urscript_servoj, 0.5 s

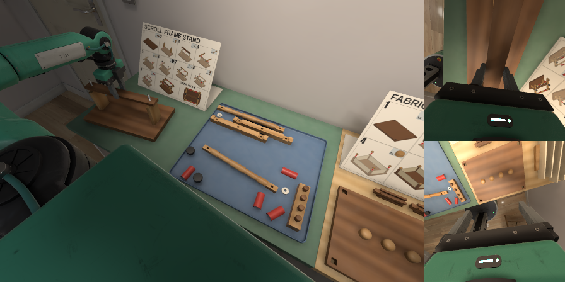R joints 115 65 -92 118 -71 103 -125, 462 -319 388, 0 0 -100, 0 -100 0, 110. L joints 97 97 -108 88 -91 80 -81, 398 730 142, -1 1 -100, 95 30 -1, 39. Torso joints 669. Base. Head 37 53. Camera 113 46 652, 48 36 -80, 60 -80 0
servoj([2.0101, 1.1364, -1.6086, 2.0671, -1.2314, 1.7962, -2.1757]) # right
rq_move(0) # right
servoj([1.6977, 1.6940, -1.8770, 1.5333, -1.5932, 1.3959, -1.4202]) # left
rq_move(164) # left
set_torso([0.669])
set_base([0.000, 0.000, 0.0000])
set_head([0.6389, 0.9215])

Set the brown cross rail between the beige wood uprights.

servoj([1.6860, 1.6898, -1.8851, 1.5265, -1.5843, 1.3726, -1.4250]) # left
rq_move(136) # left
set_base([0.000, 0.000, -0.0002])
set_head([0.6363, 0.9209])
